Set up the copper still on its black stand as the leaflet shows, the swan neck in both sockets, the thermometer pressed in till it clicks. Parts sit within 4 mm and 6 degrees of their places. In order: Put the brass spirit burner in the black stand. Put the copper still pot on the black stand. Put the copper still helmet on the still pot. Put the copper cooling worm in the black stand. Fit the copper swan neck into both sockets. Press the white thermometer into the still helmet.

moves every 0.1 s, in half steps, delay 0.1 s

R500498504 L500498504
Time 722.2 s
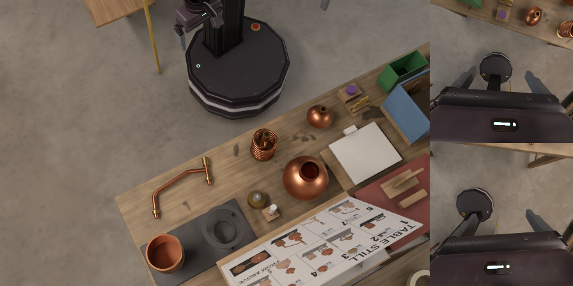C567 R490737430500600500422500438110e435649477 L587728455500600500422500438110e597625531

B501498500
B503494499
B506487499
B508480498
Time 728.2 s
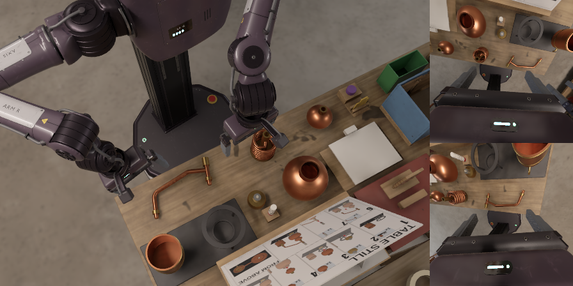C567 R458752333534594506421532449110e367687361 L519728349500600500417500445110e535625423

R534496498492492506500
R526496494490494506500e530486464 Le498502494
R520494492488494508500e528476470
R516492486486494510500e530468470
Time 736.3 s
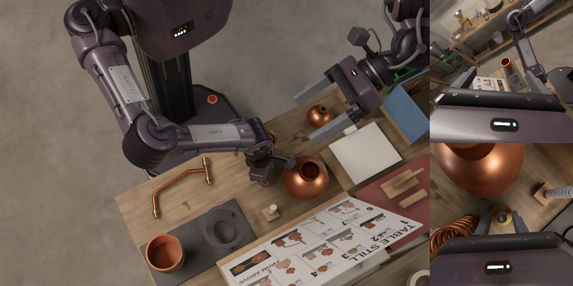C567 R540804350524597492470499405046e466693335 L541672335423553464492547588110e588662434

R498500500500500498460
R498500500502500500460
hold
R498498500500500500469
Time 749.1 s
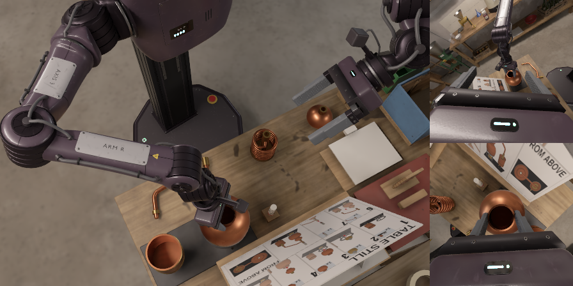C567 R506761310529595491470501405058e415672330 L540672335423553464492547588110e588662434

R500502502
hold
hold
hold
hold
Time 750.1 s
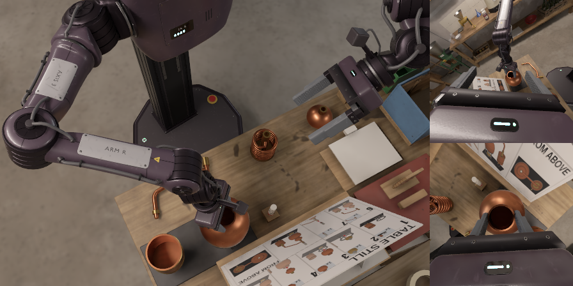C567 R506763310529595491470500405058e416674329 L541672335423553464492547588110e588662434

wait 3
R500498502
R500500500
R498502502
R498502502
R498506502
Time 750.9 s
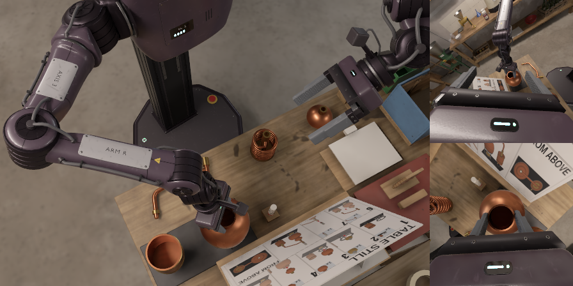C567 R506763309529595491470500405058e416674329 L541672335423553464492547588110e588662434

R500510502
R500512504
R500508504
R498502504
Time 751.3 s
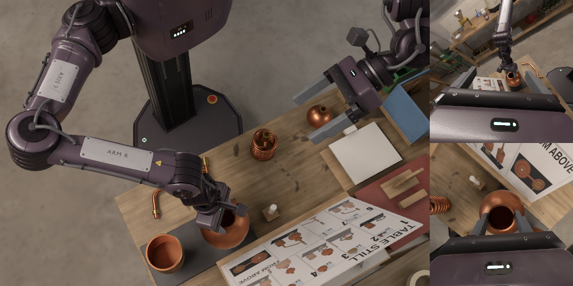C567 R506766309529595491470500405058e416675329 L541672335423553464492547588110e588662434

R498500502
hold
hold
R500500502500500500514
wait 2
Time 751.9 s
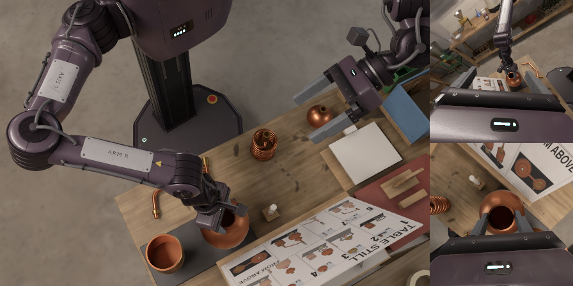C567 R506767309530595491470500405058e416676329 L541672335423553464492547588110e588662434

hold
hold
R498498502
hold
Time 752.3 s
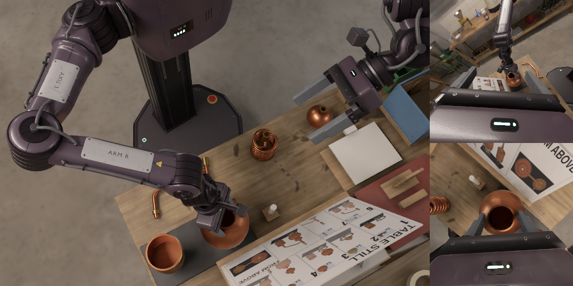C567 R507767309529595491470500405072e417676329 L541672335423553464492547588110e588662434

hold
hold
hold
R496480504
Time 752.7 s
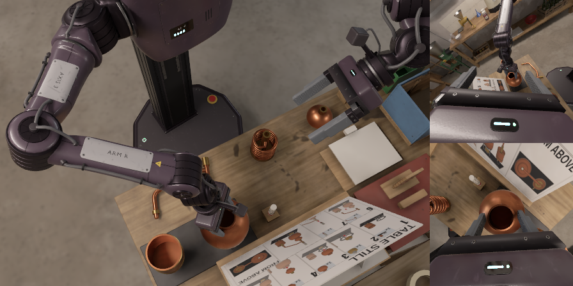C567 R506767309530595491470500405072e416676329 L541672335423553464492547588110e588662434

R494460508500500500476
R506450524498498498500e500478504
R524452542498494496500e514478502
R546468562500490496500e532482498
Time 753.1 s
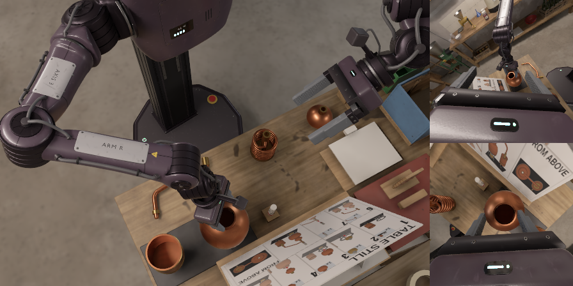C567 R506760311530595491471500404071e415673330 L541672335423553464492547588110e589662434

R562486576500488494500
R571498582500486494500
R571504584500486494500
R567508584500486492500e564504496
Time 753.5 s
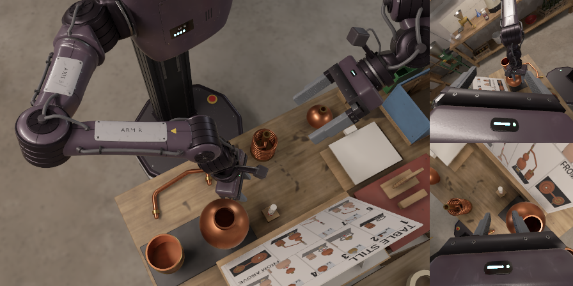C567 R521756329535593494481501402048e423671329 L541672335423553464492547588110e588662434

R565514582500486492500e566508498
R565518582500488492500e574512502
R566520580500488492500
R566524578500486492500
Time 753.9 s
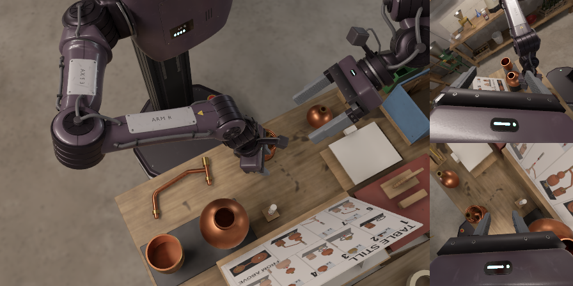C567 R536760347541591497491501400048e438672328 L541672335423553464492547588110e588662434

R564526580500486494500
R562526580500486494500e576520518
R562526580500488492500e572520522
R562528578498488492500e572530526
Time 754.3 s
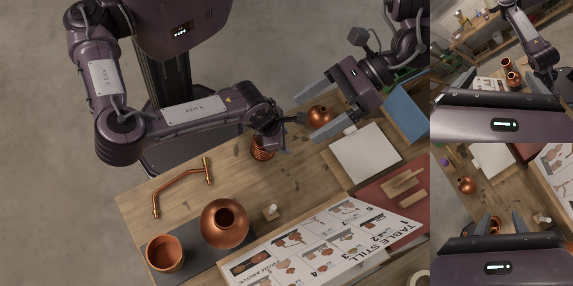C567 R551766364545589502501502400048e455677331 L541672335423553464492547588110e588662434

R562528578498486492500e572528532
R562526578500486492500
R560528578500486492500
R560528578500488492500e566530546
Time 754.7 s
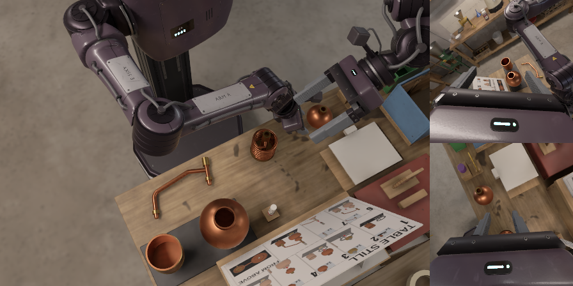C567 R566773382549587506512501401048e471683338 L541672335423553464492547588110e588662434

R560528574500488492500
R556536562500490494500
R548544548500492496500
R534542530
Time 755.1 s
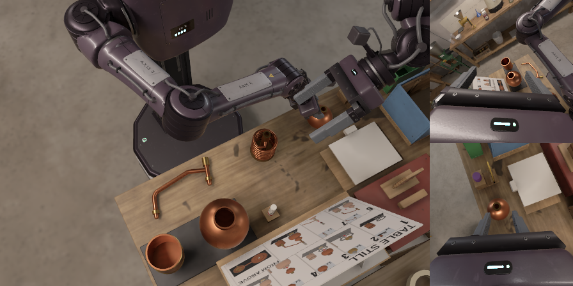C567 R579781397552585511520500402048e485690349 L541672335423553464492547588110e588662434

R520534512500498498500
R508518502
hold
hold
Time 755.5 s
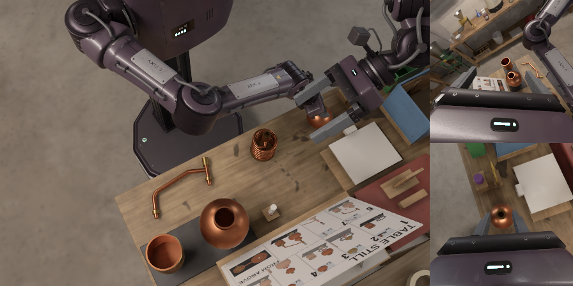C567 R584787400553584512522500402048e489696355 L541672335423553464492547588110e588662434

R496498500
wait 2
R496498498
R494500498
hold
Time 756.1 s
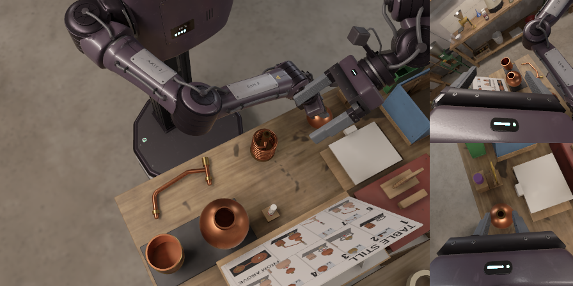C567 R584787400553584511521500402048e489696355 L541672335423553464492547588110e588662434

R496498500
hold
hold
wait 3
R504512504
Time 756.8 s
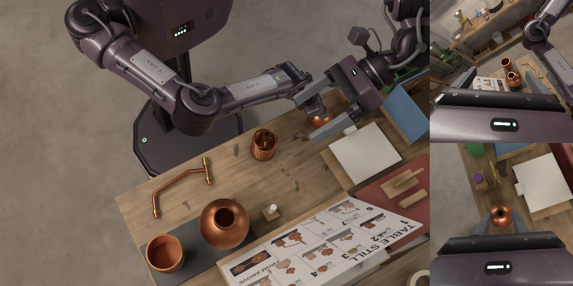C567 R583787399553584511521500402048e489696354 L541672335423553464492547588110e588662434

R510524506
R510526506e506532516
R508522504e502530512
R502512502
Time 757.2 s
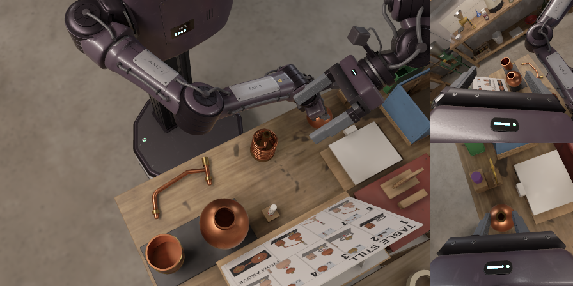C567 R585791400553584512521500402048e490700357 L541672335423553464492547588110e588662434

R498502502
hold
R498498502500500500460
R498498502500500500460
R498498500500500500460
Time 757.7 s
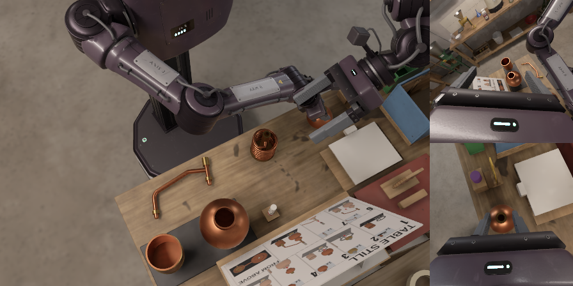C567 R586793400553584511521500402048e490702358 L541672335423553464492547588110e588662434

hold
R496498500500500500460
R496498500500500498469
hold
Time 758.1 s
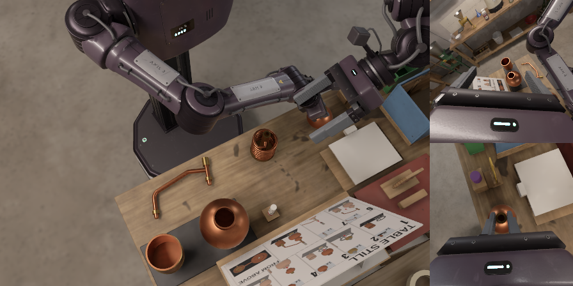C567 R586793400553584512521500402025e490702358 L541672335423553464492547588110e588662434

hold
hold
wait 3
R496478500
R494456498
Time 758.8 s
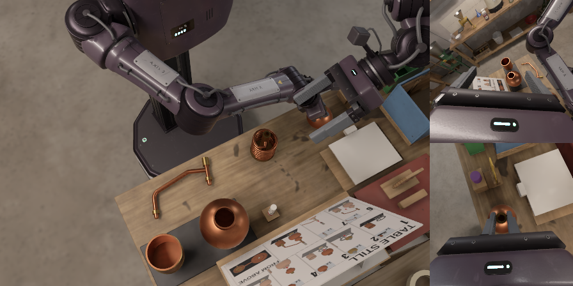C567 R586793400553584512521500402023e490702357 L541672335423553464492547588110e588662434

R488436488
R476424476
R460426458e464454454
R448438442e450450446
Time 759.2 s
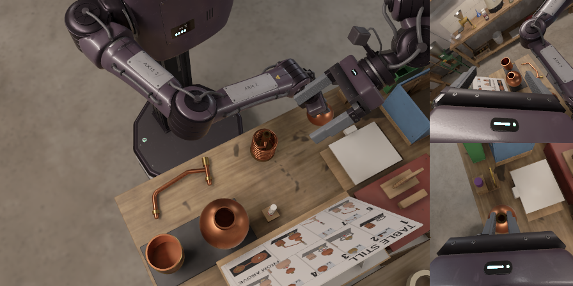C567 R583779397554584511521500402023e487696352 L541672335423553464492547588110e588662434

R442448434
R438452432
R436452430
R436454430
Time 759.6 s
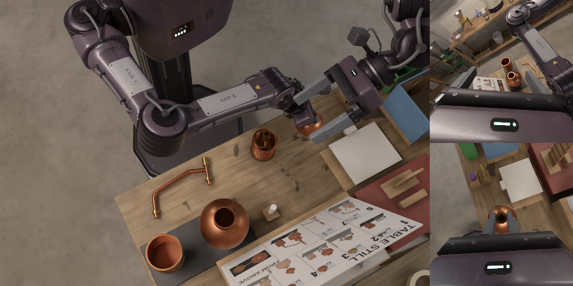C567 R571769384554584511521500402023e473686339 L541672335423553464492547588110e588662434

R438454430e422468464
R436456430500498502500e420466470
R436456430e420474476
R438454430500500500500e418474483
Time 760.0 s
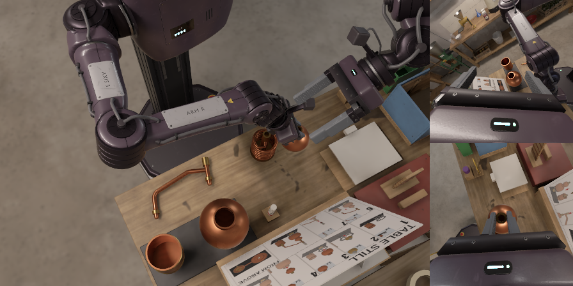C567 R556758366553584512522500402023e455679331 L541672335423553464492547588110e588662434

R438454430
R436456430
R436456430
R436458430
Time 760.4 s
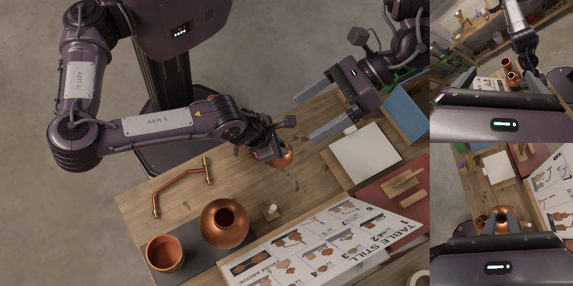C567 R542748350553584512522500402023e436675328 L541672335423553464492547588110e588662434

R436460428e426488506
R436464428e432488510
R436470426e440492512
R436474426e446494514
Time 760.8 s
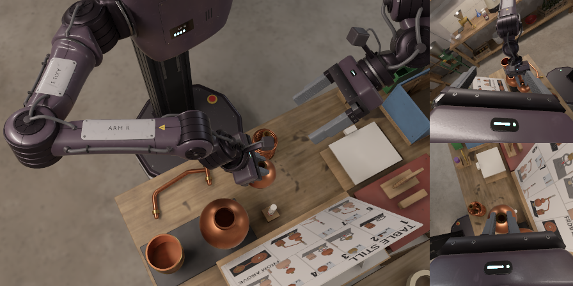C567 R528740334553584512522500402023e418672329 L541672335423553464492547588110e588662434

R436476426
R434482426
R438492430
R444506440
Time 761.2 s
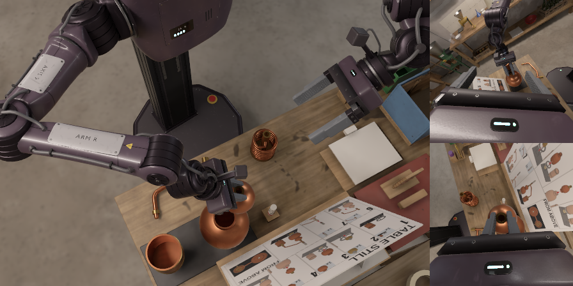C567 R514736317553584512522500402023e406672333 L541672335423553464492547588110e588662434

R464520462
R486530484
R498520498
hold
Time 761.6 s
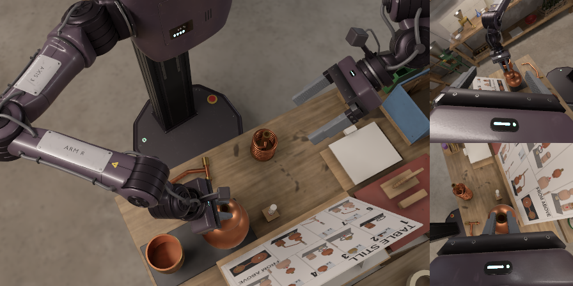C567 R507741309553584512522500402023e401675334 L540672335423553464492547588110e588662434

hold
hold
hold
hold
R502498504
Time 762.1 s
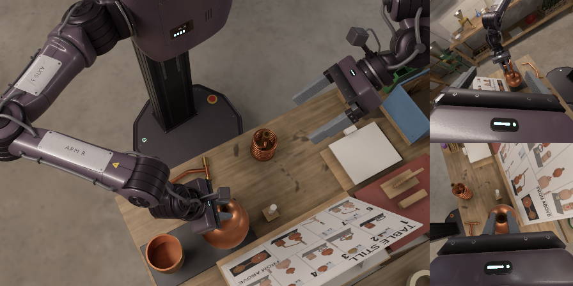C567 R507741310553584512522500402023e401675334 L540672335423553464492547588110e588662434

R502498506
hold
hold
hold
hold
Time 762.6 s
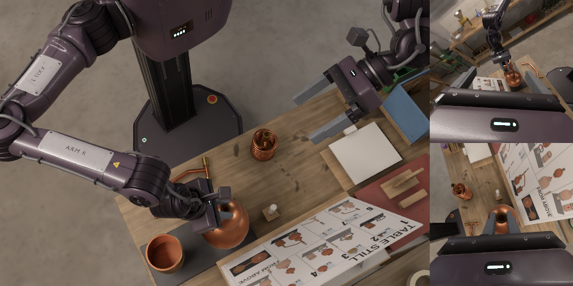C567 R507741310553584512522500402023e401675334 L541672335423553464492547588110e588662434

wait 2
R500498504
R498502504
R498504504
R498504504
R500508502
R500512502
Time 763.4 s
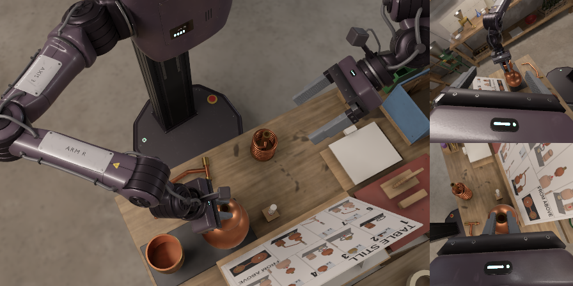C567 R507742310553584512522500402023e401675334 L541672335423553464492547588110e588662434

R500514502
R500512504
R500510504
R498508504
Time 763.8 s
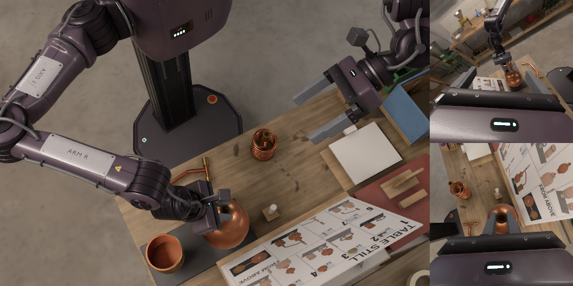C567 R507746310553584512522500402023e402676333 L541672335423553464492547588110e588662434

hold
hold
R500500502500500500517
R500498502e508492498
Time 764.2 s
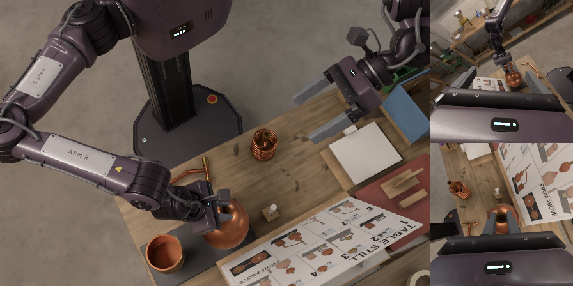C567 R507747310553584512522500402023e401677333 L541672335423553464492547588110e588662434

hold
hold
hold
hold
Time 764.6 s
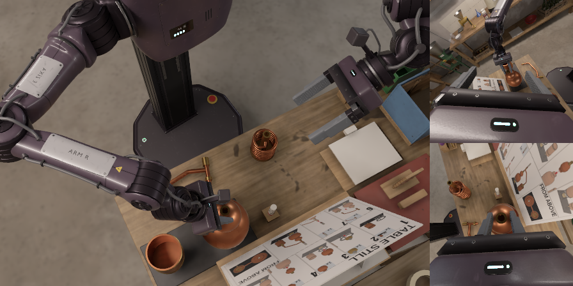C567 R507747310553584512522500402037e402676333 L541672335423553464492547588110e588662434

hold
hold
R490482502
R484464502500500500508
R492456518500498500500
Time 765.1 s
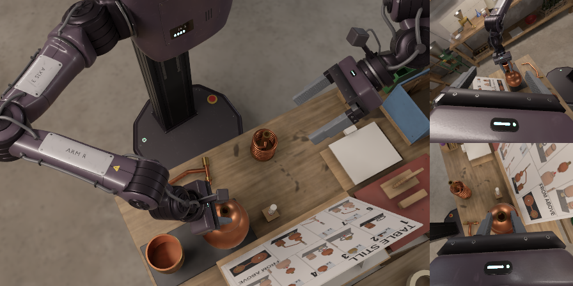C567 R506744310553584512522500402040e401676334 L541672335423553464492547588110e588662434

R506462540500496500500
R524482566500492500500
R539506586500490500500
R545520594500490500500e532494488
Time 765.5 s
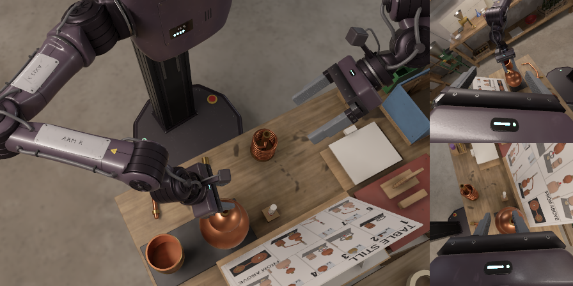C567 R509739320553584514526500403048e400674335 L540672335423553464492547588110e588662434

R543524594500490500500e538496486
R541526592500490500500e544502484
R539532592500490500500
R537538590500488500500
